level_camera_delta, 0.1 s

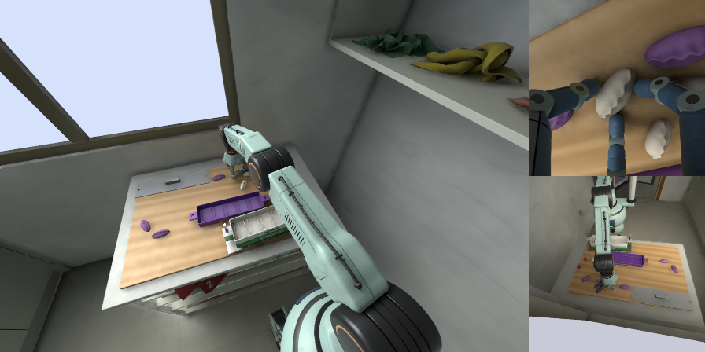R -147 703 627, -1 100 1, 81 2 -59, 42, tips 0 -29 147, 25 14 146, -25 14 147. Base. Camera 1552, 0 76 65, 100 0 0

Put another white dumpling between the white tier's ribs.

R500502500500500500500i500500500m500500500 B500500500
